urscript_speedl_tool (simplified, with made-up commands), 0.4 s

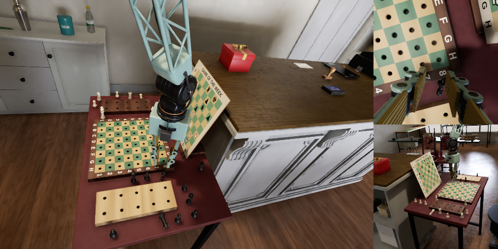R 18 595 457, -1 100 0, 99 1 -12, 37. Base. Camera 662, 12 65 75, 98 -19 0

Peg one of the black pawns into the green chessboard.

speedl(in_tool([-0.060, 0.028, 0.005, -0.02, 0.01, -0.65]), a=5)
rq_move(201)
set_base([0.000, 0.000, 0.000])
